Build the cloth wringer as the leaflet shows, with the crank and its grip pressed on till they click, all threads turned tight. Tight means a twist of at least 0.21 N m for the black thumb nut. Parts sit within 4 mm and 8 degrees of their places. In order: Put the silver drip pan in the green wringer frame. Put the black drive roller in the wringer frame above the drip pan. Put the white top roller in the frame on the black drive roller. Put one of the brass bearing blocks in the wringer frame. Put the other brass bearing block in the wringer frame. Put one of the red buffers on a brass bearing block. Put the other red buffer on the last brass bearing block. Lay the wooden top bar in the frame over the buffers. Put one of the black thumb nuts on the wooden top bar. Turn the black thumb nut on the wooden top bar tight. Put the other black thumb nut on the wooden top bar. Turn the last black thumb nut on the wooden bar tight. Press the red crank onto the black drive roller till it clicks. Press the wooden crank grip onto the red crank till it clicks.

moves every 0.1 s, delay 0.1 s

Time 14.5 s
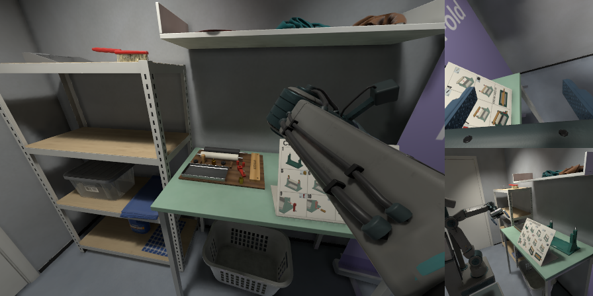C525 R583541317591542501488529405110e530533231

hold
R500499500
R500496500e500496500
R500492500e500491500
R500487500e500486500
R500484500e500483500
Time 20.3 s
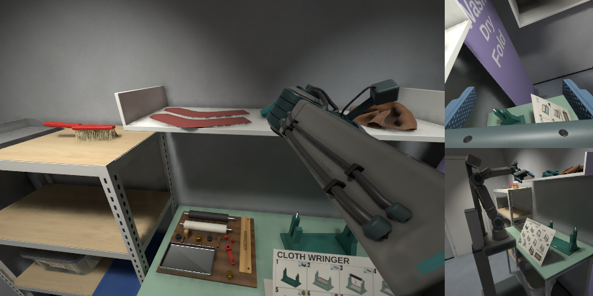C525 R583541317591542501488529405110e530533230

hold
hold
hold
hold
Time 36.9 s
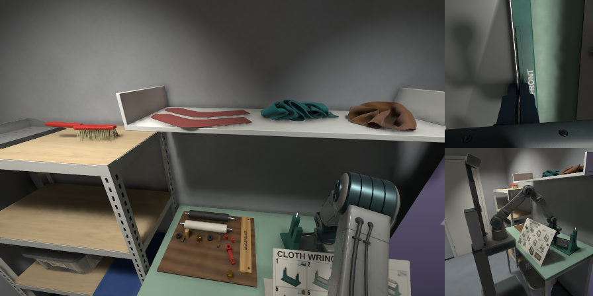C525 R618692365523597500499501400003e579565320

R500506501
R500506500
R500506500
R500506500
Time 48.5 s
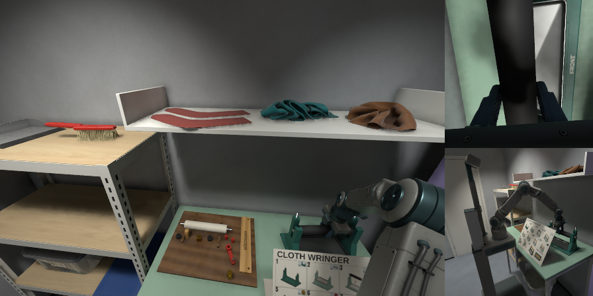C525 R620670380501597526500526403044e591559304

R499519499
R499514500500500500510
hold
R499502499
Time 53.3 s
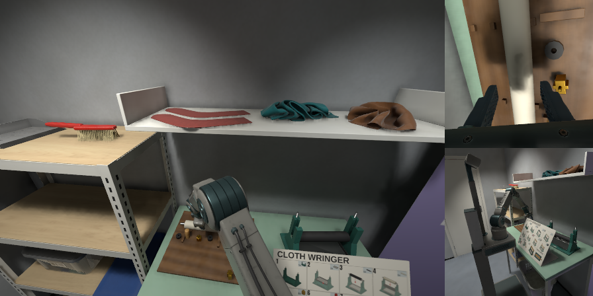C525 R477680403505593537486538408054e500568321

R502522508
R501526509
R501525508
R501521507
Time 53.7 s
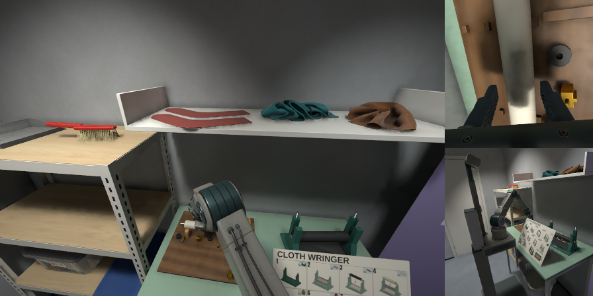C525 R477690407506593537486537408054e498576326

R502517506
R501513505
R501507503
hold
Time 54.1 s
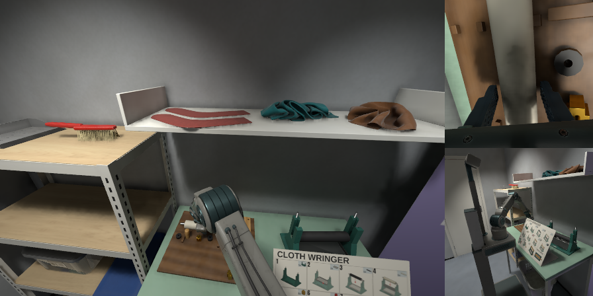C525 R478696409505593537486537408054e498581329

hold
R500500500500499500460
R500500500500499500460
R500500500500500500460
R500500500500500500490
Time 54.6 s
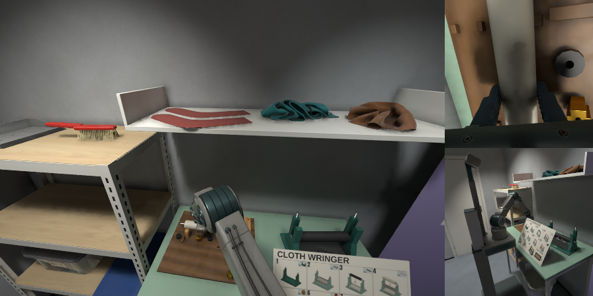C525 R478696409505593537487537408044e498581329

R500500500500500500490
R500500500500500500490
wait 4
R500490500
R501481500
R503475501
R508475499
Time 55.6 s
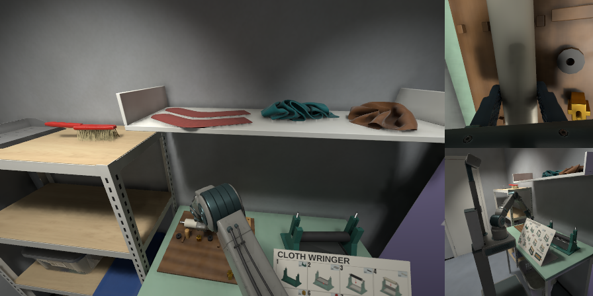C525 R478690409505593537487537408044e500577328

R521475500
R535472500
R548468500
R555464499500500500500
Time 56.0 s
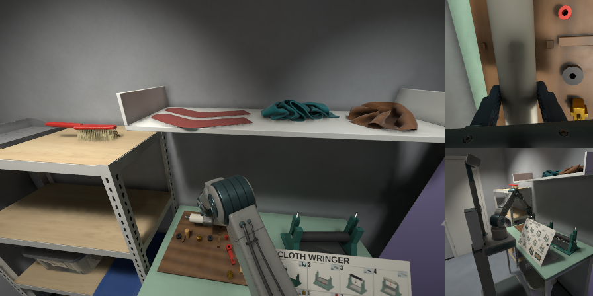C525 R491680409505593537487537408044e510567325

R559463499500499500500
R560464498499499500500
R560465497499498500500
R560465497499498500500e541479485
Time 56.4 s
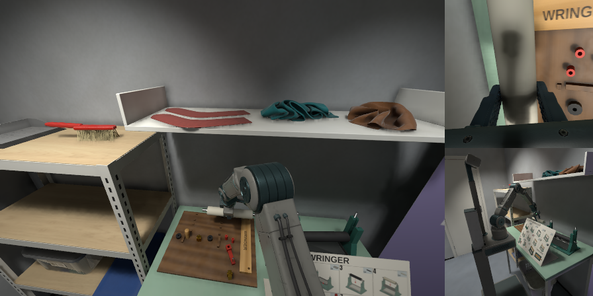C525 R516665408504593536489536407044e529556321

R561466496499498500500
R561467495
R562468493500498501500
R561469491499498501500
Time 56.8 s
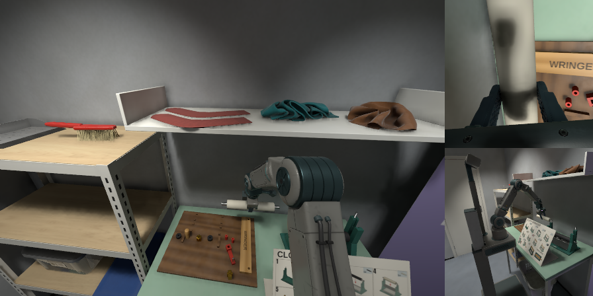C525 R542652405503594535492535407044e546548313

R562470489499498500500
R562472487499498500500
R562474484499498500500
R562476481500498500500
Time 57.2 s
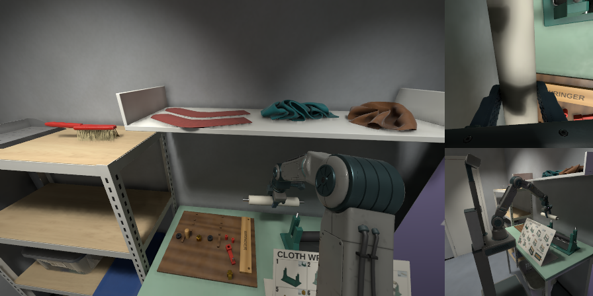C525 R569641400502594533495533406044e560544304

R562479479500498500500
R562482476499498500500
R563487474
R561492473500499500500
